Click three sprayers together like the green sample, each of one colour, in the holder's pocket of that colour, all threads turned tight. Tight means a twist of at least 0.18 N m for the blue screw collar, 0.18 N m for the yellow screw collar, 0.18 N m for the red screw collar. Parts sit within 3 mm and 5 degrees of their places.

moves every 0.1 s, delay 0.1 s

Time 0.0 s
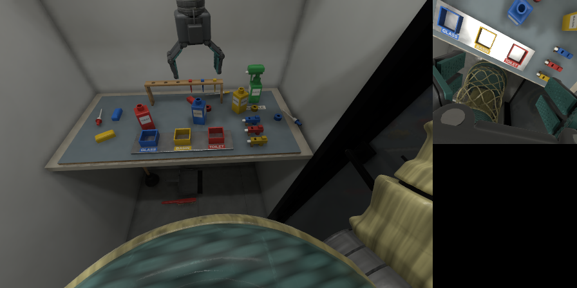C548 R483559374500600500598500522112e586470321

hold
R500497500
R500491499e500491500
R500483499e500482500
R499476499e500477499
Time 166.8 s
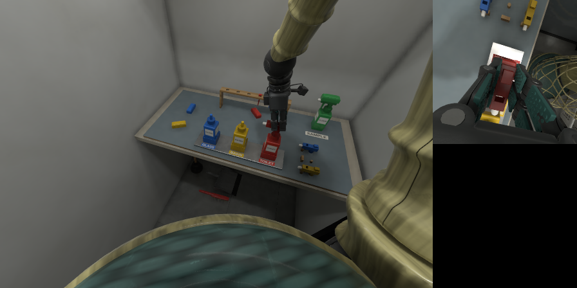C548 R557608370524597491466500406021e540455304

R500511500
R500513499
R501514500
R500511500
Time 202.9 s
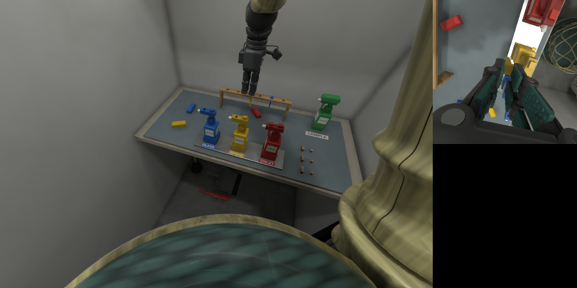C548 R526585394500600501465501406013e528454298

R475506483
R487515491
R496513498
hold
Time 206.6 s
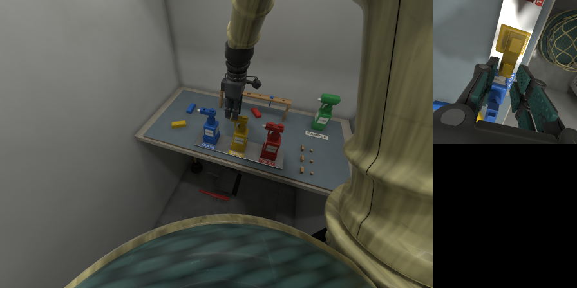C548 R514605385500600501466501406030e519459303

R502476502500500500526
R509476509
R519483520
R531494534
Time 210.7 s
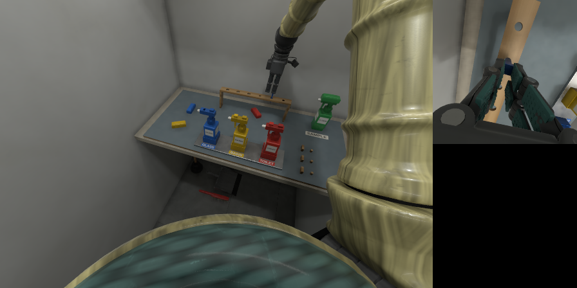C548 R567610441499600501465501406013e553484345

R488466493e491484483
R472474486e483482481
R458483478e474482480
R448487473e468482477
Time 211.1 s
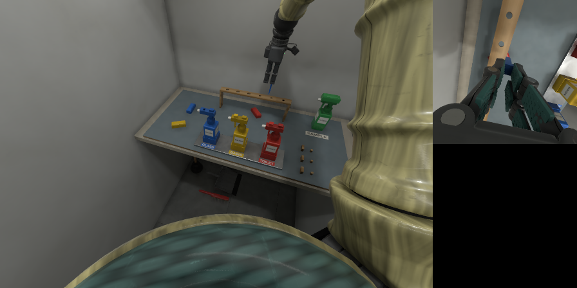C549 R558597437499600501465501406013e548476336

R443488471e467483475
R443488470499500500500e466485474
R443489470e467486474
R443489470e468488473
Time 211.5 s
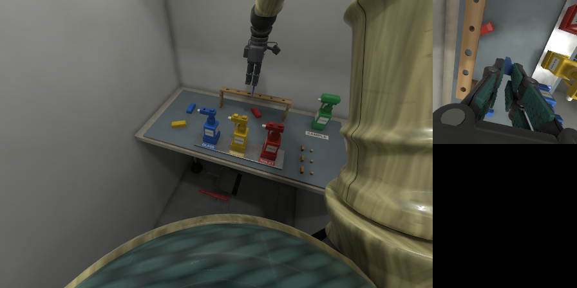C548 R534592424500600501465501406013e534468325

R444489471e468490473
R444488470e469491472
R442488470e469492471
R443489470e470494472
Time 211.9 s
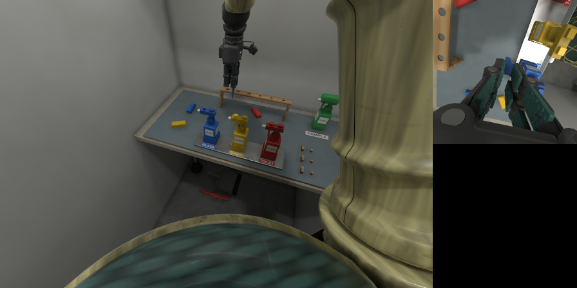C549 R509587411500600501465501406013e519464313

R445490472e481494476
R451493475e496494484
R460498479e507495494
R475507488e507498502
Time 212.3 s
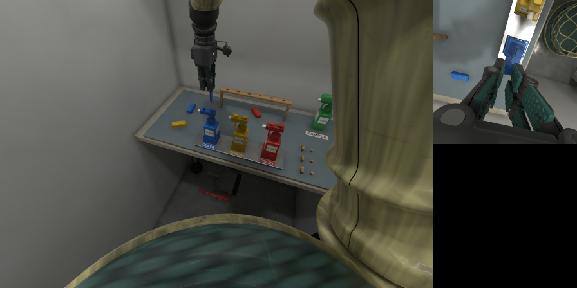C548 R487584400500600501465501406013e510461302

R488515494e501503507
R495512498e499503506
Re500501502
R500499499500501500500
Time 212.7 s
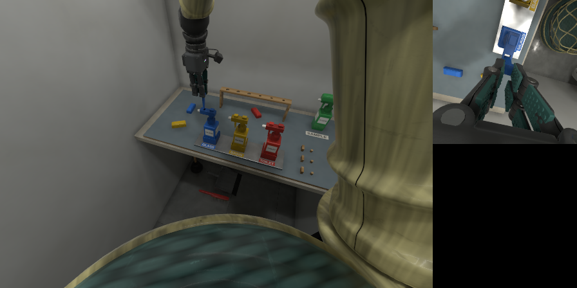C549 R481588397499600500465500406013e510461303

hold
R500500500500500500500
R500501501
R500504500
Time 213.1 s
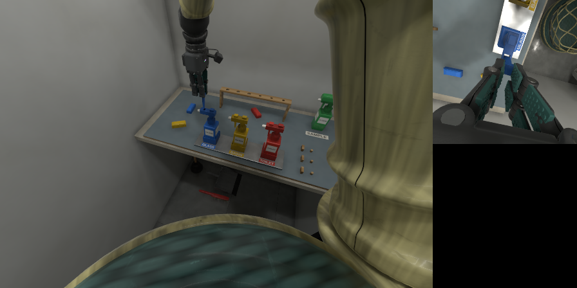C549 R481588397499600500465500406013e510461303

R500507499
R500508499
R500507500
R500504500
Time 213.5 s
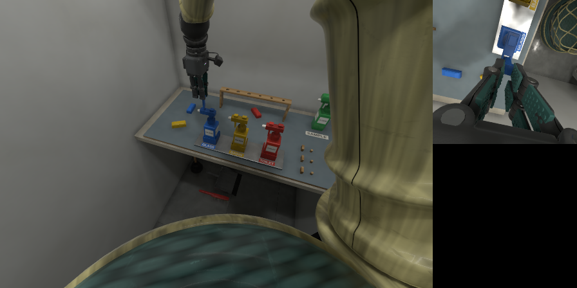C548 R482591397499600500465500406013e510462304

hold
hold
R499501500
R499509500
R500517500
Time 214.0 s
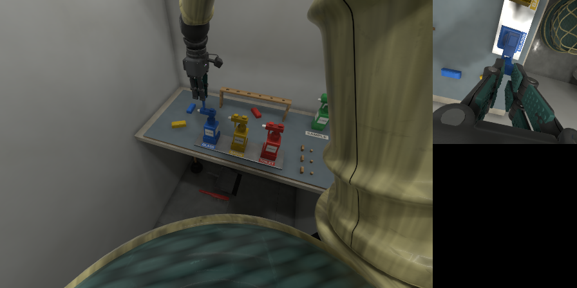C548 R481592397499600500465500406013e509462305

R500521500
R500522499
R500520499
R500516499
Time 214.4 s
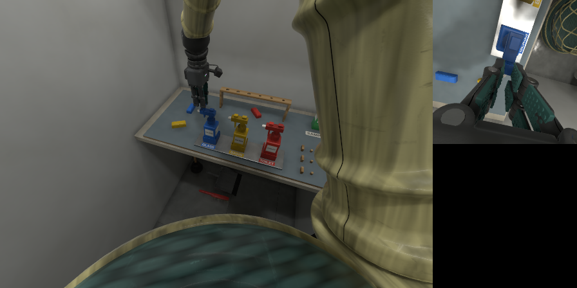C548 R481601397499600500465500406013e507465309

R500512499
R500509500
R500507499
hold
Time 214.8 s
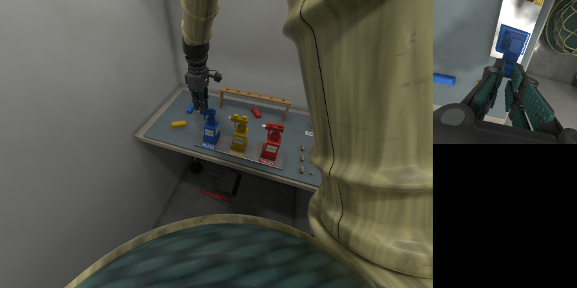C548 R481605398500600500465500406013e506467312

hold
hold
R501504500
R500502500
R500501500
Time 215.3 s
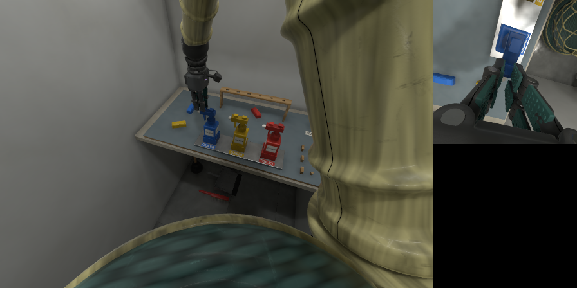C548 R481605397500600501465501406013e505467312

R500500499500499501517
R500499499
R500498500
hold
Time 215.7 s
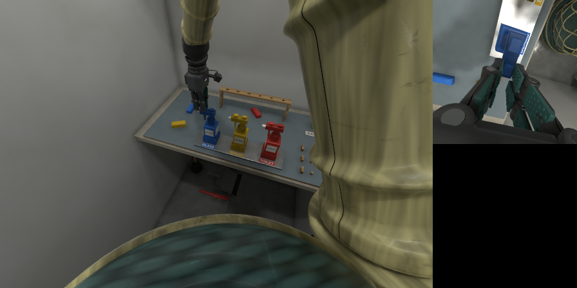C548 R481605397499600500466500406024e506467311

hold
hold
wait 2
R500488500
R499477502500498500526
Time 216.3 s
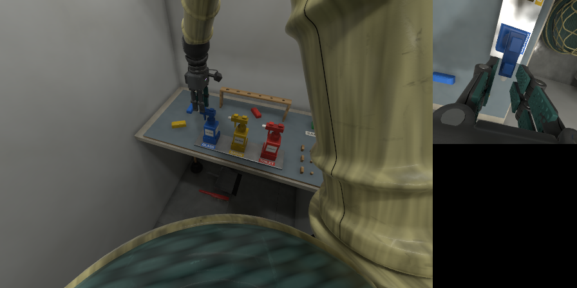C548 R481604397499600500466500406030e507467311

R495479510500491500500
R491489521500483500500
R486504535500472500500e516515535
R482515546500462500500e519526550
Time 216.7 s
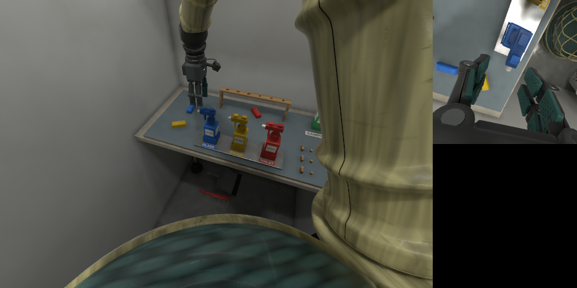C548 R479597402499600500478500402056e509466312

R480519551500457500500e518534556
R478520554500455501500e517540556
R477520555501454501500e514546555
R478522554501454501500e511550552
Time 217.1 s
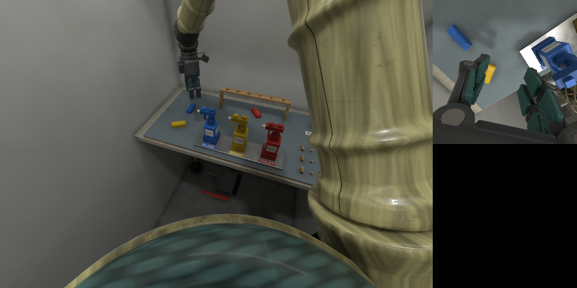C548 R471604423499600499539500408056e517480335

R479529551501456501500e506555548
R480538547501460501500e501560545
R484548536501469500500e496557536
R490551524501480500500
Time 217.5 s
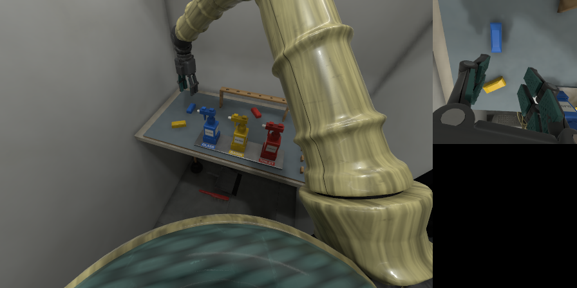C548 R462616446500600499587500451056e520504356

R494543512501489501500
R497530504
R499516500501499501500
hold
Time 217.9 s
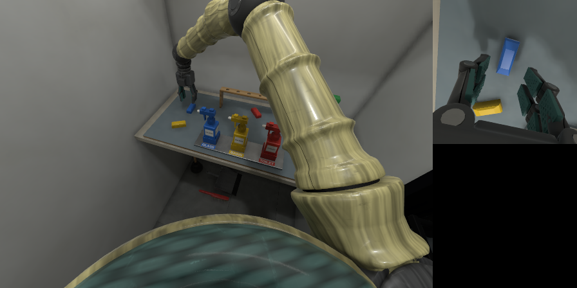C549 R459634453500600499595500469056e517521364

R500500499501500500500
hold
R500502499
R500510499
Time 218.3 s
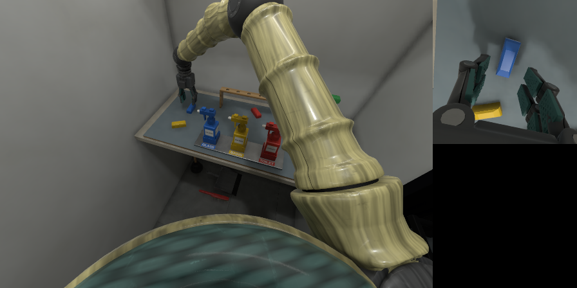C548 R459636453499600500595501470056e517521365

R501519499500499500500
R501527499
R500529499
R499522499
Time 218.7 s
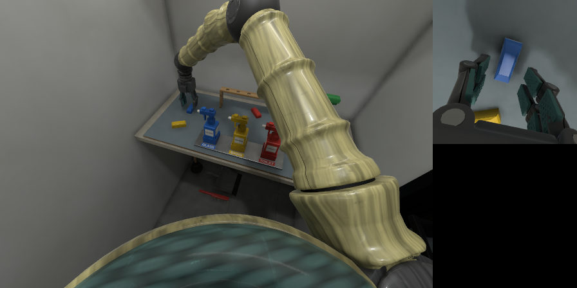C548 R460643452499600500596500471056e516525366

R500513499
R500505500
hold
hold
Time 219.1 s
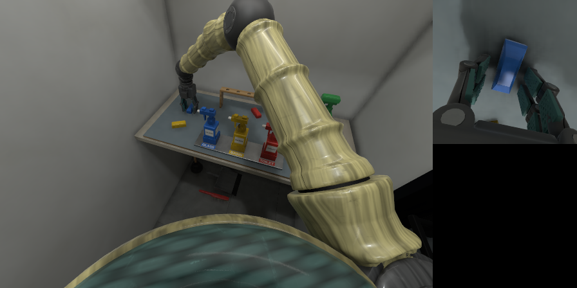C548 R460650452499600500596501471056e515529367

R500500499500500500460
R500500499500500500460
R500500500500500500460
R500500500500500500470
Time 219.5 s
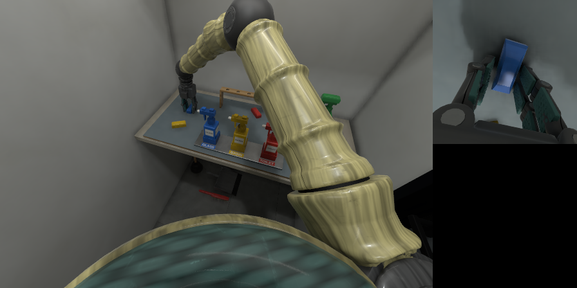C548 R460650452499600500596501471030e515529367

hold
hold
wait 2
R500489500
R500475499e505485495
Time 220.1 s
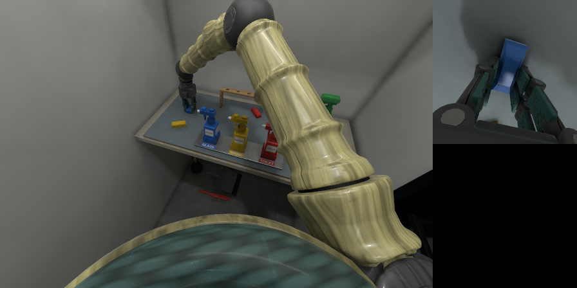C549 R460650452499600500596501471028e515529367

R502458496500497500500e510474492
R504448492500494500500e513465488
R508443485500489500500e519457484
R513444477500483500500e526455482
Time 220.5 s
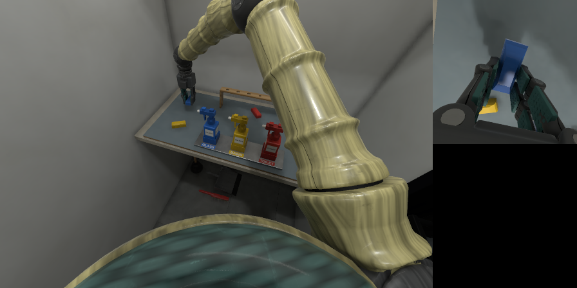C549 R461631450499600500597501477028e519518364

R518450467499476500500e534455479
R522456460499471499500e540457478
R526464455499466499500
R528471451499464500500
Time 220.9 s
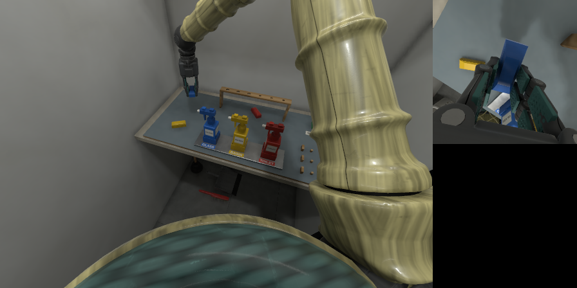C548 R469611435500600501599500515028e533497354

R528476448499462500500
R528477448499461500500e554477479
R528478448499462499500e556483480
R528480449499463499500
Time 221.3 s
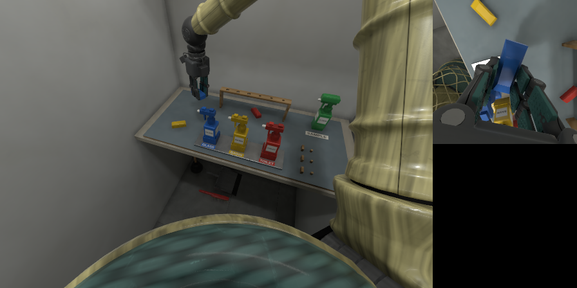C548 R481600413499600501575500566028e555484344

R525485456498467499500
R519492466498474499500
R511505479499484500500
R505514489499492500500
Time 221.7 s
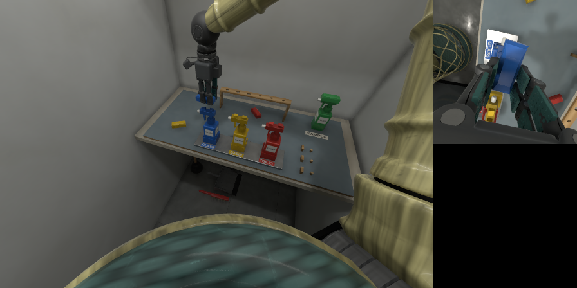C548 R490595395500600500540500592028e575479336

R502512496499496500500
hold
hold
hold
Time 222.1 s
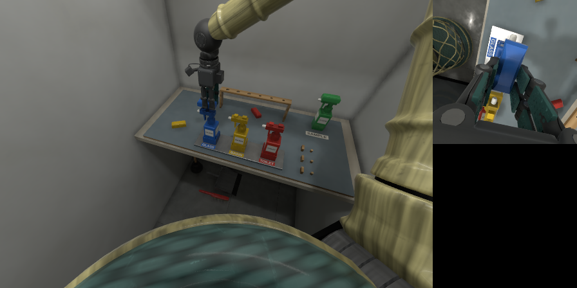C549 R492599393500600499535501594028e578480336

R500500499
R501505499
R502509499
R501511500
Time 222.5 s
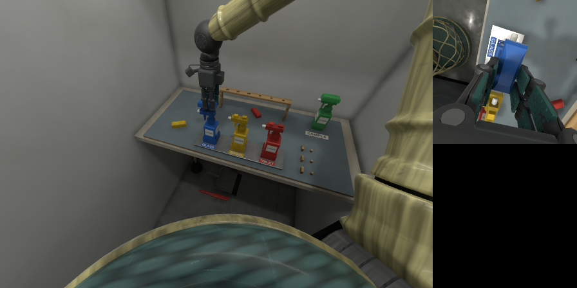C548 R492600393500600499535501594028e578480337

R500510500
R499510500
R499509500
R500505500
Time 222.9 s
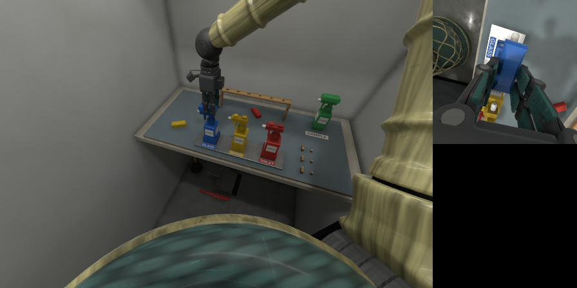C548 R492605393500600499535501594028e576482338

hold
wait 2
R500502500
R500505500
R500508500
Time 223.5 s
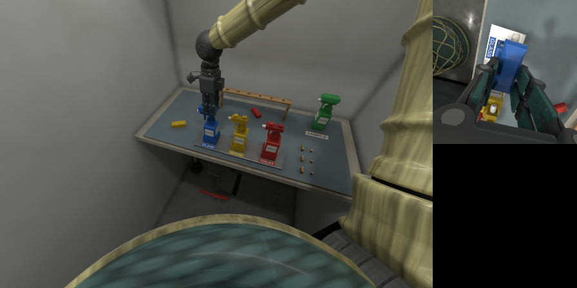C548 R492605393500600499535501594028e576482339

R500510500
R500511500500501499500
hold
hold
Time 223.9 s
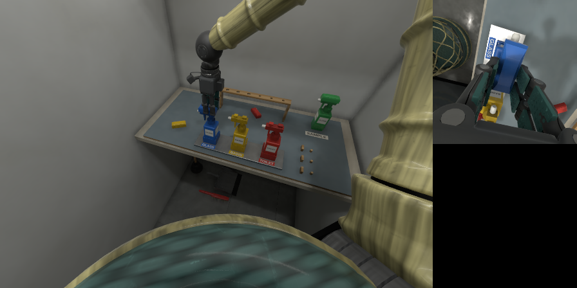C548 R492606394500600500536500593028e575482339

R500509500
R500507500500500500517
R500505500
R500502500
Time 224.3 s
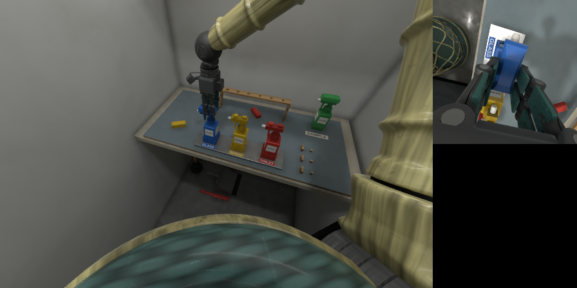C548 R492606393500600500536500593033e574482339

R500497499
hold
hold
hold
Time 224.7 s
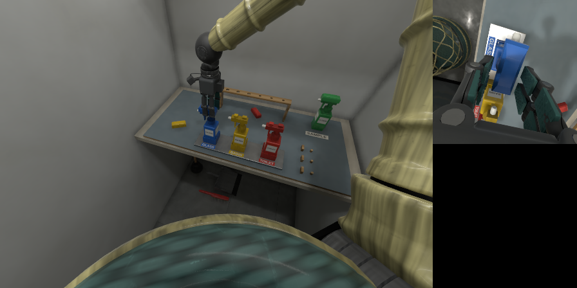C548 R492607393500600500536500593045e575482339

R499488500
R499474500500499500510
R495467503500498500500
R487469508500496500500e501498498
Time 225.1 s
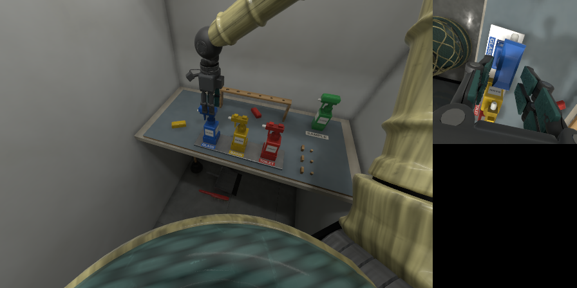C549 R492602393500600500535500594046e576480336

R472481518499490500500
R460496527499485500500
R450507532500482500500
R447514533500481500500
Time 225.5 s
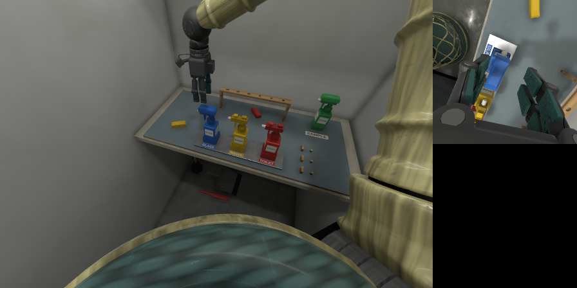C548 R481593401500600499522501598055e570483341

R448525532500482500500e456535535
R454536530501484501500e460539533
R462547525501486501500e464540529
R470554519501489501500e468540525
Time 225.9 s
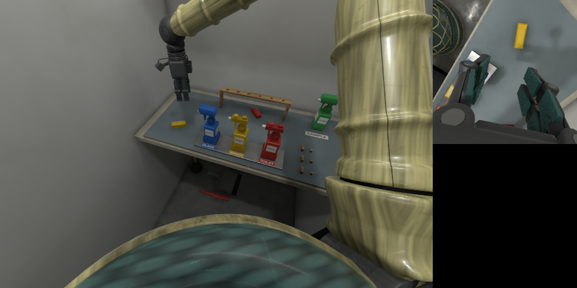C548 R460603415501600499496501600055e552497355

R479558512501492501500e475537521
R487558507501495501500e481533517
R494547504e487525512
R498533501e493517508
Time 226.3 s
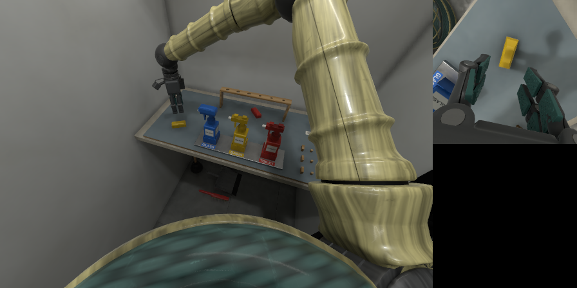C549 R450626421501600499483501599055e540513365

R500516500
R500505499
hold
hold
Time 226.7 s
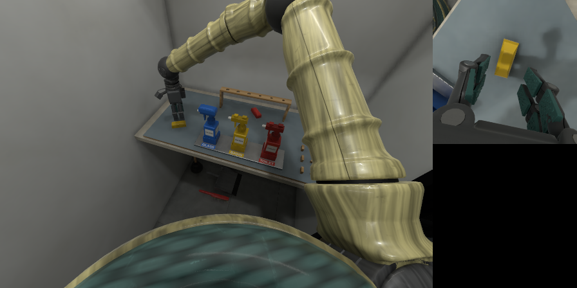C548 R450635421500600500483500598055e538518367

R501511499500499500500
R502522499
R502530500
R501530500
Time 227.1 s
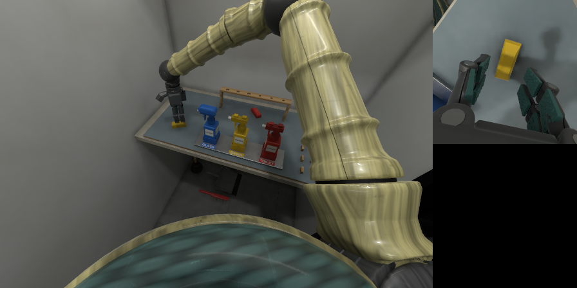C548 R450640421500600500482500598055e537520368

R500524499
R500514500
R500506500
hold
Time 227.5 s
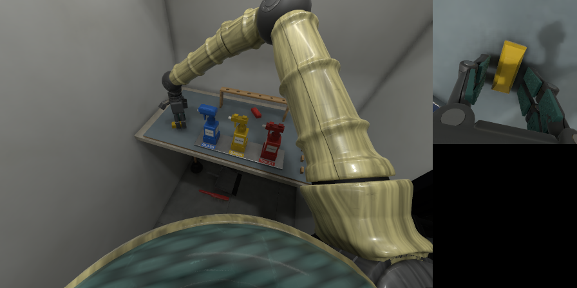C549 R451650421500600499482501598055e535525370

hold
R500500499500499500460
R500500499500499500460
R500500500500500500460
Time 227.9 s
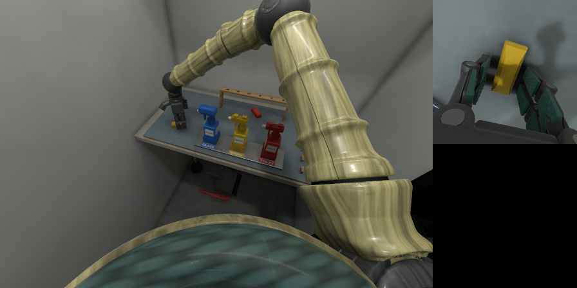C548 R450651421500600500481500598044e535525370

R500500500500501500467
hold
hold
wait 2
R500487500e505494498
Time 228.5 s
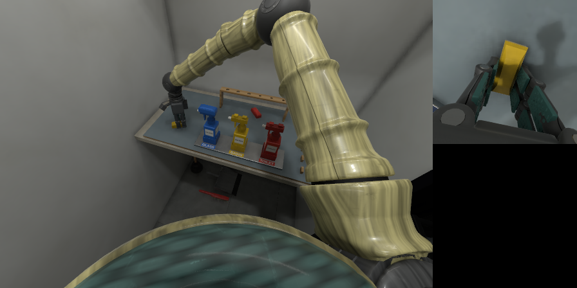C548 R450651421500600500482500598028e535525370

R500472500e508486495
R500455500e510477491
R500443500e511472488
R500436500e512469486
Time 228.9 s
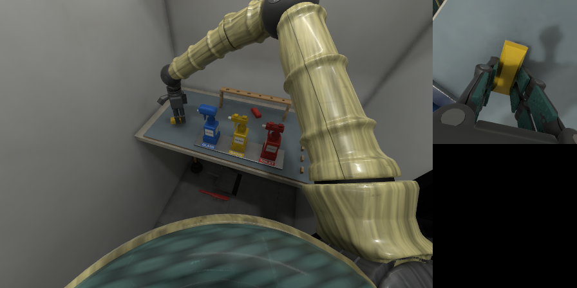C549 R451640421500600500482500598028e537519368

R500434499e512470485
R504434498e514470484
R510437494500502499500e518469482
R525446487500505499500
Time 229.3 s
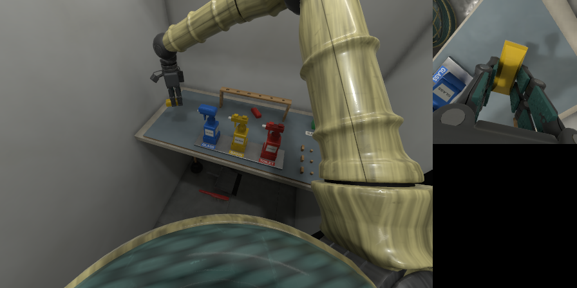C549 R451612421500600500482500598028e543506361

R539459479500508500500
R550476473500511500500
R557490471499512500500e550476475
R559497469499512499500e553481474
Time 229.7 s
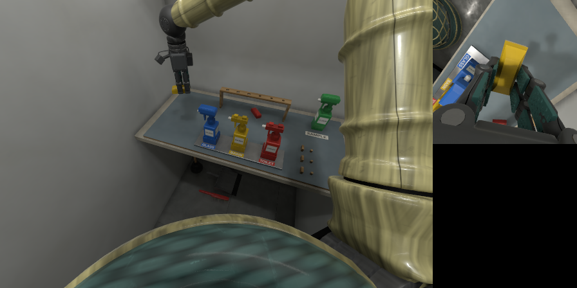C548 R466593413500600501493499600028e559491351

R560500468499512499500e551484473
R560501468499513499500e549485470
R560500468499513499500e549486468
R559500468499513499500e548489466
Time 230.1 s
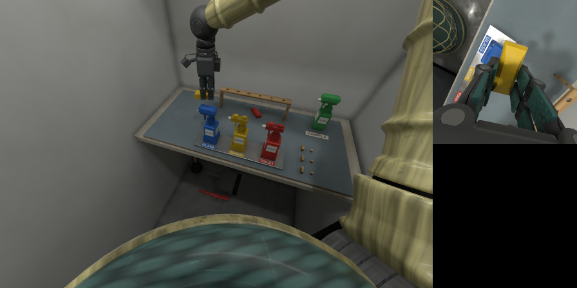C548 R492592399500600501512499599028e582483338

R558501469500512499500e548491465
R553504471500511499500e542495467
R544506476499510499500
R528514484499506499500
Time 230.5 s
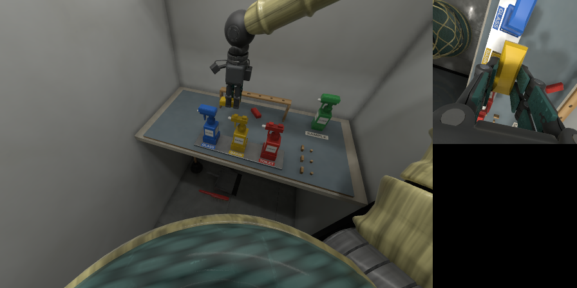C548 R516593386499600501529499596028e602480323

R514519492499503499500
R505515498
hold
R500500499
